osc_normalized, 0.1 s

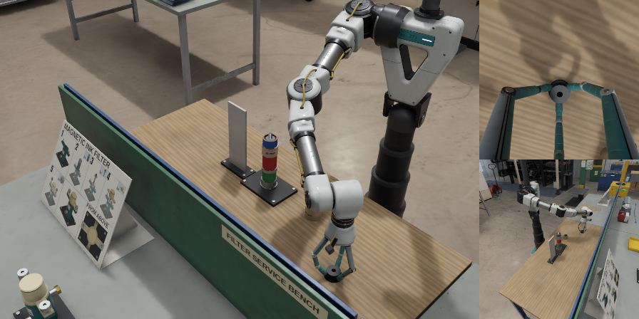R 611 84 840, 0 0 -100, -38 -93 0, 35, tips 0 -24 198, 21 12 198, -21 12 198. Base. Camera 1524 459 1968, -63 -49 -60, -61 79 -1

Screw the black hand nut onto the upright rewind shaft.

[0.000, 0.000, 0.000, 0.000, 0.000, 0.000, 0.73, 0.000, 0.063, -0.038, -0.073, -0.042, -0.055, 0.071, -0.039, -0.055, 0.000, 0.000, 0.000]
